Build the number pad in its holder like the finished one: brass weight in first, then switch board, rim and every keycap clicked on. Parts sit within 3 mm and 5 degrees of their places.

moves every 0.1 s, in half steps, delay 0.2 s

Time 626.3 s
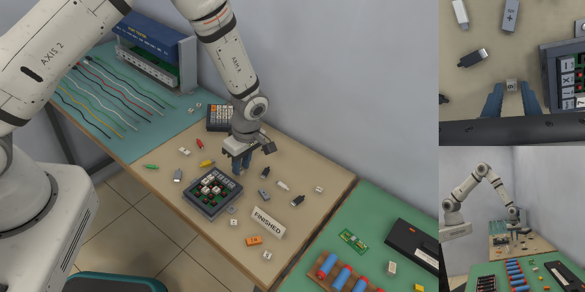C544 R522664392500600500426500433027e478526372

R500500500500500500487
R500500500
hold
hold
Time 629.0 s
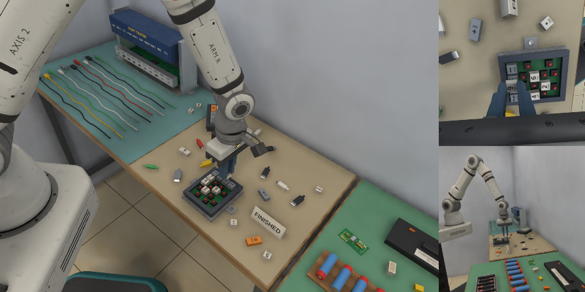C544 R510652376500600501433500426016e469512360

hold
hold
R500500500
hold
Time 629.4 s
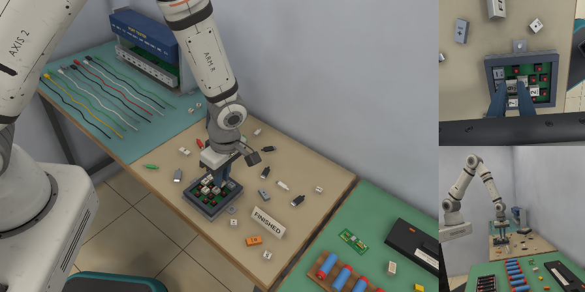C544 R508654374500600500433500425016e469512360

R500508500
R500514503
R500514503
R500508500
R500504500
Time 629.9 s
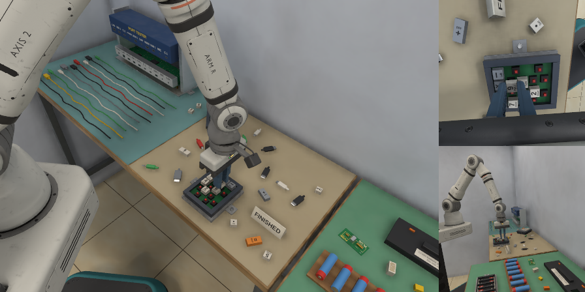C544 R508656374499600500433500425016e471514360

R500502500499502499510
R500500500499502499507
R500500500500500500500
hold
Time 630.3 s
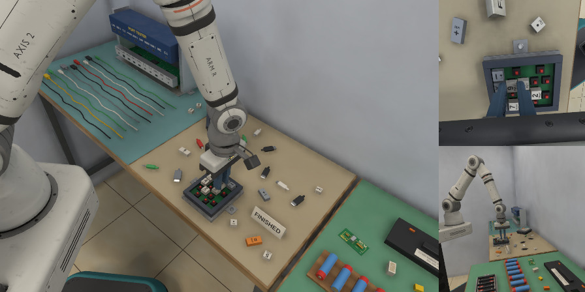C544 R508657374500600500433500426023e471514361

hold
R500496500
R500490500500500500477
hold
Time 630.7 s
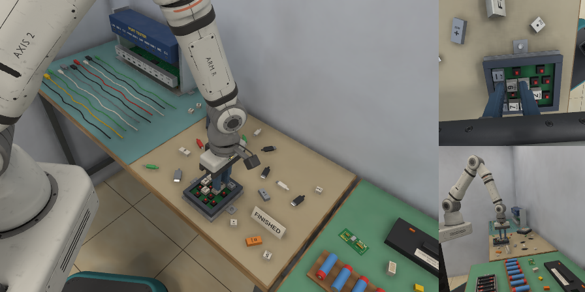C544 R508657374500600500433500426023e471514360

hold
R500500500
hold
R500506500
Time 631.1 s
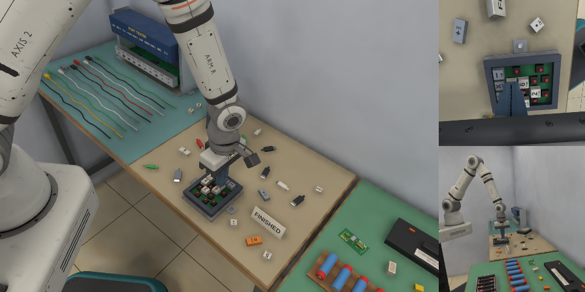C544 R508656374500600500433500426000e470513360

R500512500
R500518500
R500520500
R500522500
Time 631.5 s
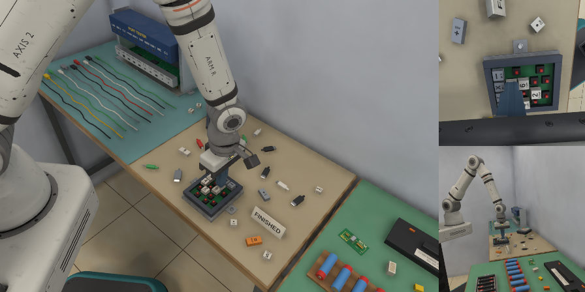C544 R508657374500600500433500426000e471514361

hold
hold
R500508500
R500496500499500501540
R506482500500496500540
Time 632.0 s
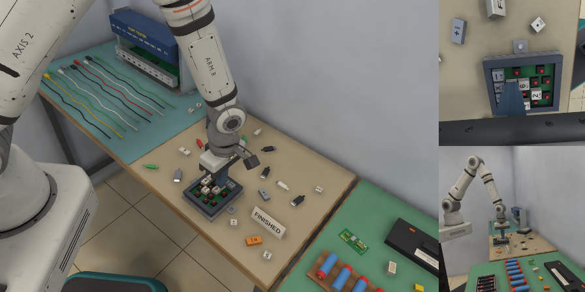C544 R508657374500600500433500426000e471514361

R514468500500488500540
R535470499500466500539
R554482498500444500500
R559492498501432501500
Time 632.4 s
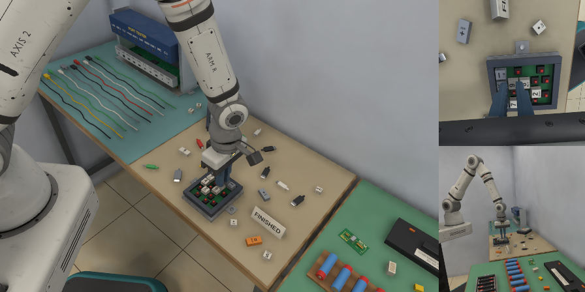C544 R511652374500600500438500421021e469512359

R555500497501430501500
R552506497501428499500
R551512498501428499500
R552518500500428500500
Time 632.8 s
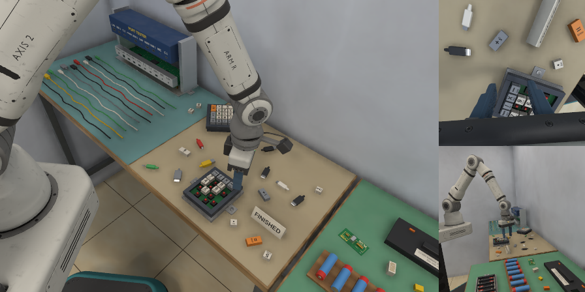C544 R523651373499600500484500401047e474516358

R552524500499432499500
R545524498500450497500
R534522498501470499500
R518512499500486500500
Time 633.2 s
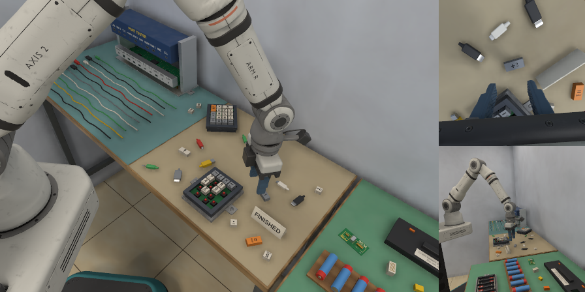C544 R534655373500600500534500406047e481523358

hold
R501500501
R500500500
R500502500
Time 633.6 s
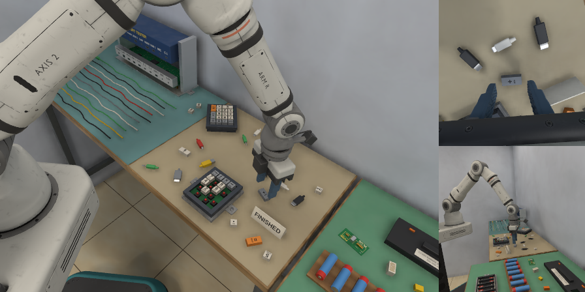C544 R537658373500600500543500410047e483526358

R499512499
R497524500
R499528501
R500526500
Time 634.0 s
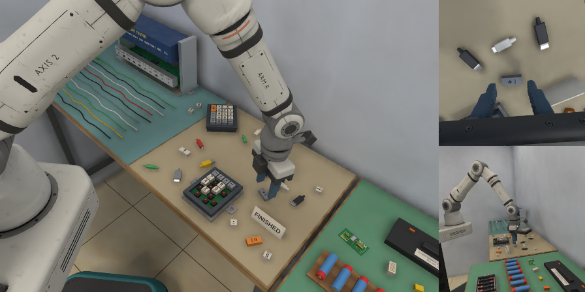C544 R537659373500600500543500410047e484527358

R500514500
R500506500
hold
R500500500500500500486
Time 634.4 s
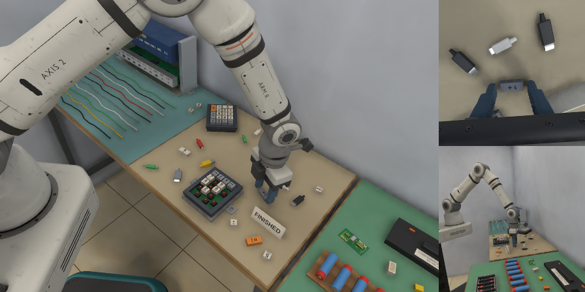C544 R537664373500600500542500409047e485530359

hold
hold
hold
hold
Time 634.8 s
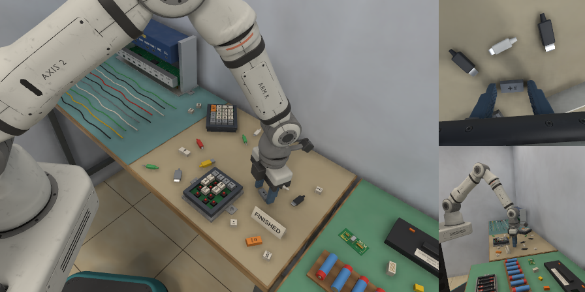C544 R537664373500600500542500409040e485530359

hold
R500500500500500500497
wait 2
R500480500500502500500
R497460500500508500500
R486442497500530500500
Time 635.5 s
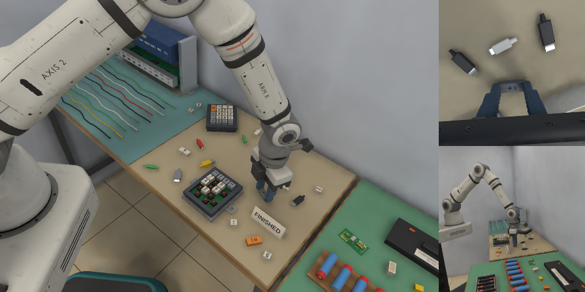C544 R538661373500600500541500409035e485529359

R473438495500556500500
R459452495500570500500
R448472492500572500500
R444488490500572500500
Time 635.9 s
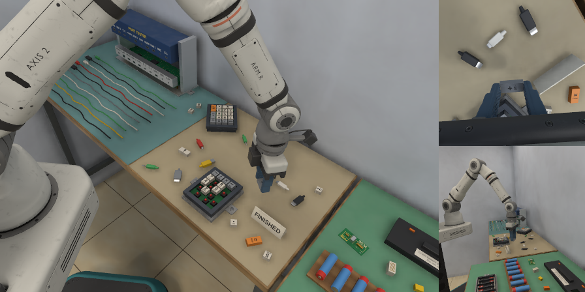C544 R532651372500600500508500400035e477519357

R444498490499572501500
R439508492499572501500
R438516490500570500500
R446520491500552500500
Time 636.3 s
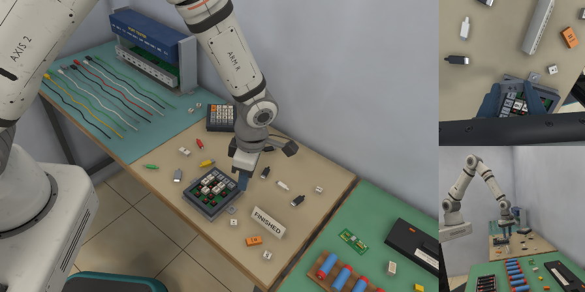C544 R519650370500600500456500410035e471513356

R461520494501532501500
R479512498
R493504498500504500500
hold
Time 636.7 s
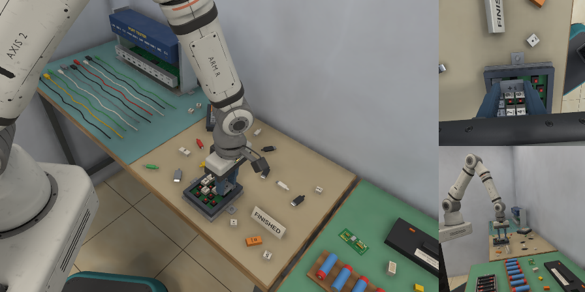C544 R511654369500600501433500426035e470513357

hold
R500508500
R499514499
R500512497
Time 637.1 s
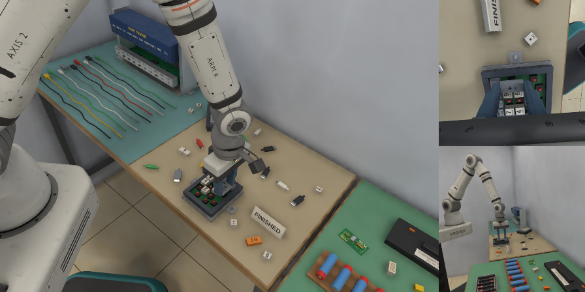C544 R510655369500600500433500426035e471513357

R501508499
R500504500
R500502500500500500507
hold
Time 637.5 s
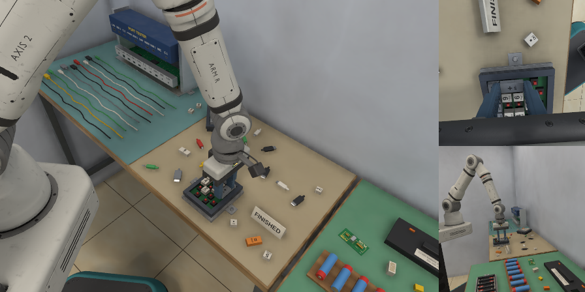C544 R511657369500600500433500426035e472514357

R500500500
hold
hold
R500496500
R500490500500500500460
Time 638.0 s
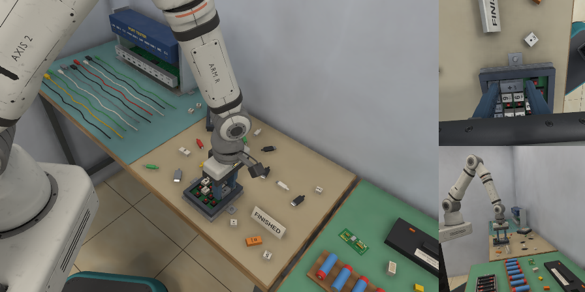C544 R511657369500600500433500426042e472514357

R500492500500500500460
R500496500500500500461
R500500500
hold
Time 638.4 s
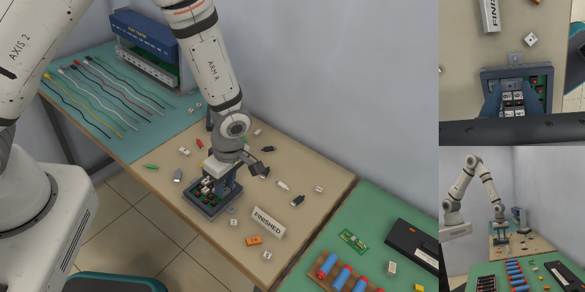C544 R511655369500600500433500426021e471513357

hold
hold
hold
hold
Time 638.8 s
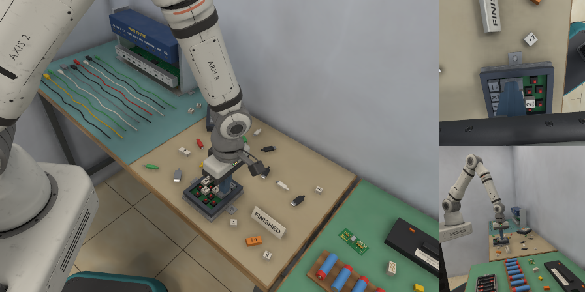C544 R510656369500600500433500426000e471513357

R500506500
R500514500
R500518500
R500520500
R500520500
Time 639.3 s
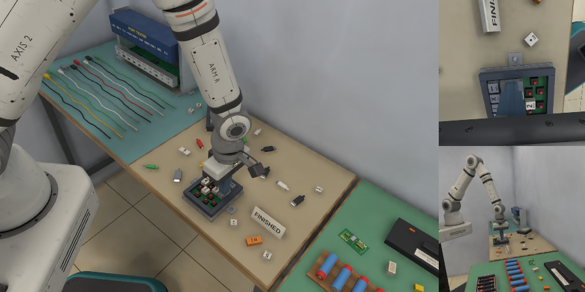C544 R510657369500600500433500426000e472514357

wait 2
R500510500
R501496499499500501528
R506480492
R515464478500498500500
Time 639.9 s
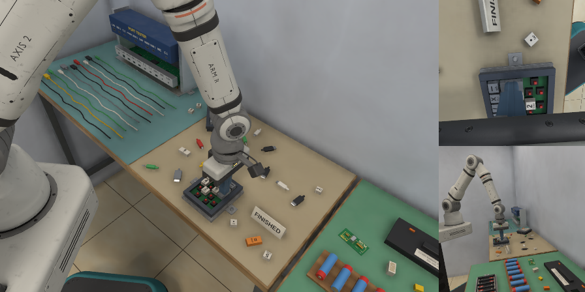C544 R510657369500600500433500426000e472514357

R535468447501492499500
R554480418500486500500
R566494398500482500500
R568504395500480500500
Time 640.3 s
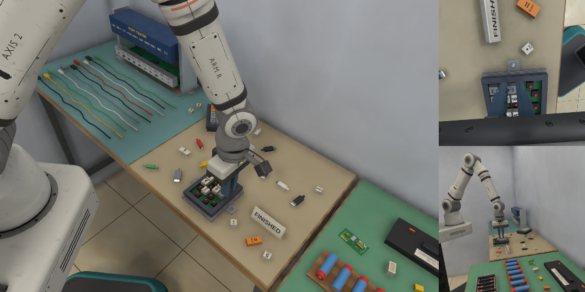C544 R516651361500600500436500423022e471512349

R564518399500482500500
R560530409500484500500
R545532432499490499500
R529528455499494499500
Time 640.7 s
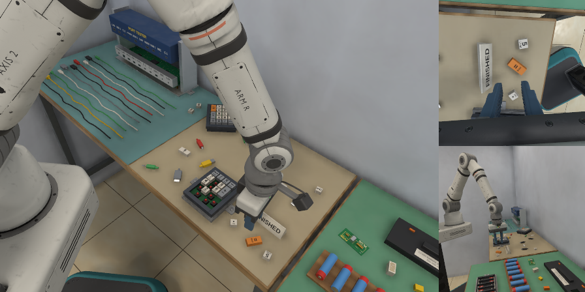C544 R529653338500600501447500415028e479518336

R513516479
hold
hold
hold
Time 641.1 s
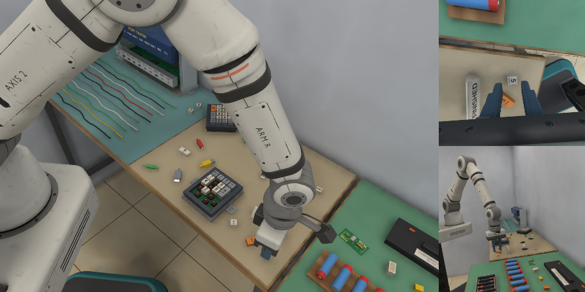C544 R535658330500600500450500413028e483522333

hold
R500514500
R499526501
R500530500
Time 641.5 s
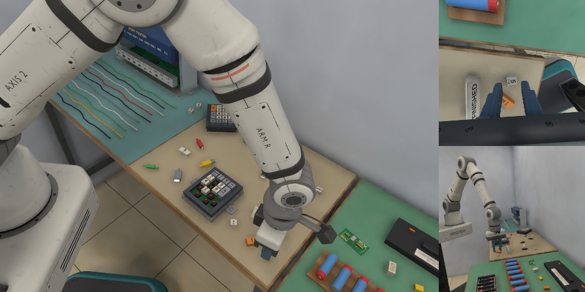C544 R535658330500600500450500413028e483523333

R500524500
R500514500
R501506501
hold
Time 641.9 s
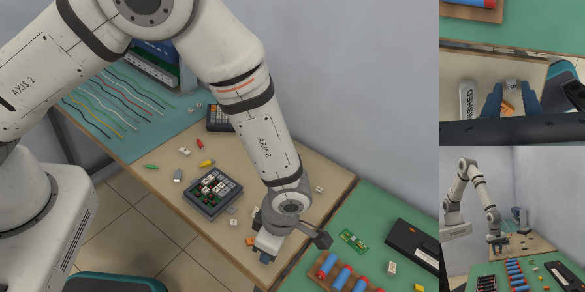C544 R535664330500600500450500413028e486526333

hold
R500500500500500500486
hold
hold
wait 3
